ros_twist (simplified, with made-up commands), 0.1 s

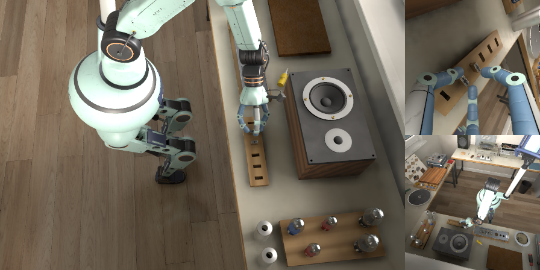R 346 -252 54, -3 -70 -71, -88 -32 36, 34, tips 0 -25 146, 21 12 146, -21 13 147. Base. Camera 135 -799 1202, 3 43 -90, 99 -11 -2

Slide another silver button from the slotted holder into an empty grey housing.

twist: {linear: {x: 0.001, y: 0.000, z: -0.043}, angular: {x: 0.00, y: 0.00, z: 0.00}}
gripper: {position: 0.034}
thumb: {thumb_x: 0.000, thumb_y: 0.000, thumb_z: 0.000}
index: {index_x: 0.000, index_y: 0.000, index_z: 0.000}
middle: {middle_x: 0.000, middle_y: 0.000, middle_z: 0.000}
cmd_vel: {linear: {x: 0.000, y: 0.000}, angular: {z: 0.00}}
